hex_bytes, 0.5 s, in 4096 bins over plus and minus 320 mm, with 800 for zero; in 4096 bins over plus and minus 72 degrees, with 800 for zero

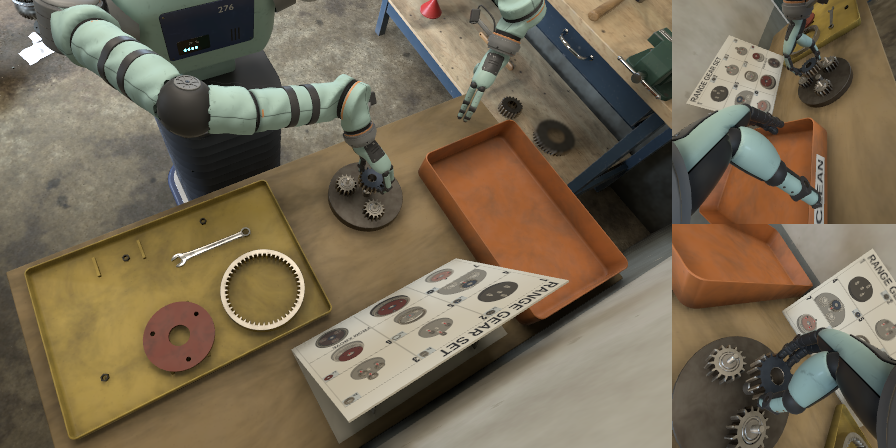R 176 796 486, 0 100 0, 71 0 -70, 47, tips 13 9 104, 21 71 105, 5 67 105. L 383 713 653, 0 100 0, 37 0 93, 81, tips 13 10 103, 18 -89 104, 3 -90 105. Base. Camera 890, 11 90 42, 99 -12 0

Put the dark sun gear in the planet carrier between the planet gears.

7FF7FE8AE7F27F381F99F800800800800800800800800800800800800800800800000800800800800800800800800800800800800
